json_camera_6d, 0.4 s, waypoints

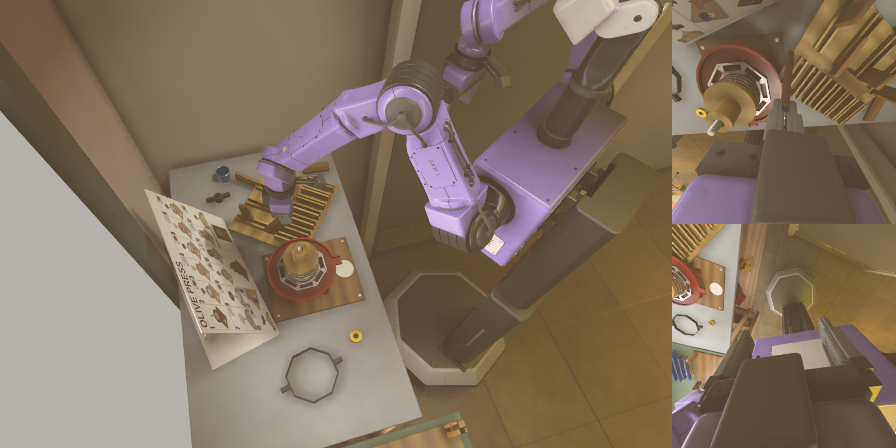R 262 -260 926, -2 52 86, 70 -60 38, 94. L -127 -18 1050, -2 51 86, 0 -86 51, 8. Base. Camera 1085, 2 -52 -86
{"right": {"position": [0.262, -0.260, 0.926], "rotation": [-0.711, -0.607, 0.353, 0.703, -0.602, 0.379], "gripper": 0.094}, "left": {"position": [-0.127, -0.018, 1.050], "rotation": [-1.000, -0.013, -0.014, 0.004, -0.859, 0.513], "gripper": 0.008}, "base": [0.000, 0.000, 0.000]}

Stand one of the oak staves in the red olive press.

{"right": {"position": [0.263, -0.259, 0.925], "rotation": [-0.711, -0.608, 0.352, 0.703, -0.602, 0.379], "gripper": 0.094}, "left": {"position": [-0.106, 0.012, 1.037], "rotation": [-0.966, 0.211, -0.149, -0.257, -0.827, 0.500], "gripper": 0.000}, "base": [0.000, 0.000, 0.000]}
